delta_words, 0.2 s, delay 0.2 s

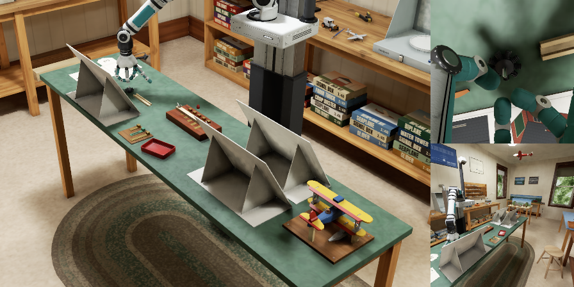R -437 1333 2728, 1 100 0, -53 0 -85, 18, tips 0 -17 133, 111 -36 131, 10 14 132, -10 14 132, -112 -37 130. Base. Camera 1395, 0 53 85, 100 0 0

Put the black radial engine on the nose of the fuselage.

R right 1 down 34 near 4 tipaway 0 open 1t500499500i503499497m500501500r500500500l500501501 B500500500
